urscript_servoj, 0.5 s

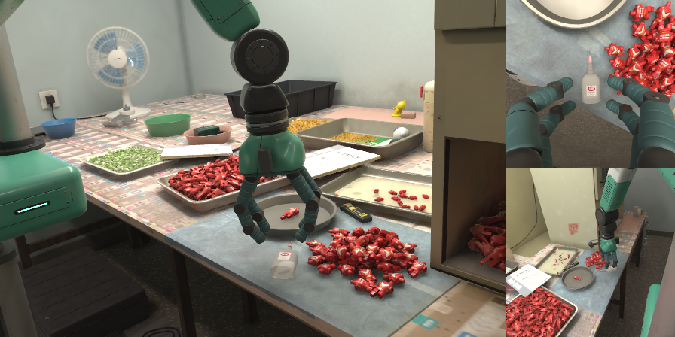R joints -54 42 107 -4 28 20, 354 386 61, 5 2 -100, 80 60 5, 44, tips 18 -30 146, 18 30 146, -18 30 147, -18 -30 147. Torso joints 751. Camera 821 -37 354, -74 60 -30, 65 75 -9
servoj([-0.9365, 0.7355, 1.8759, -0.0657, 0.4840, 0.3547])
rq_move(166)
set_thumb([0.018, -0.030, 0.146])
set_index([0.018, 0.030, 0.146])
set_middle([-0.018, 0.030, 0.147])
set_ring([-0.018, -0.030, 0.147])
set_torso([0.751])

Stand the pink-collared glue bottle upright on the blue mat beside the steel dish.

servoj([-0.9381, 0.7993, 1.8898, -0.0860, 0.3937, 0.3776])
rq_move(165)
set_middle([-0.018, 0.030, 0.146])
set_ring([-0.018, -0.030, 0.146])
